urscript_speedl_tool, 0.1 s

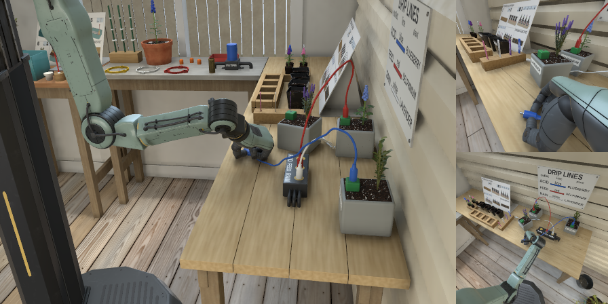R 35 577 1181, -19 87 45, 94 2 35, 2, tips 22 40 128, 25 69 130, 8 53 83, -13 49 74. Base. Camera 1385, -2 43 90, 100 5 0

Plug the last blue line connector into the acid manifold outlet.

speedl(in_tool([0.035, 0.000, -0.073, 0.00, 0.00, 0.00]), a=5)
rq_move(255)
set_thumb([-0.002, -0.011, 0.002])
set_index([0.000, 0.000, 0.000])
set_middle([0.000, 0.001, -0.025])
set_ring([0.000, 0.013, -0.018])
set_base([0.000, 0.000, 0.00])
